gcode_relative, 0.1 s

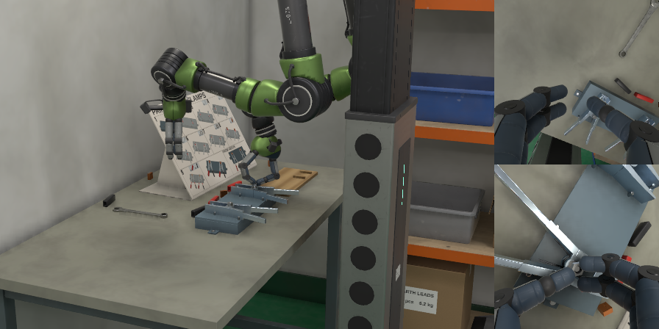R 277 -140 866, 14 42 -90, 74 56 38, 3, tips 0 -10 129, 12 11 131, -12 7 129. L 373 147 1028, 0 0 -100, 40 -92 0, 22, tips 0 21 146, 12 -19 147, -12 -19 146. Base. Camera -558 1832 1549, 38 -88 -28, -92 -40 0

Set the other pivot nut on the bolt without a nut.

T1 G91 G1 X0.0 Y0.0 Z0.0 A-0.1 B-0.1 C-9.0 S0.1
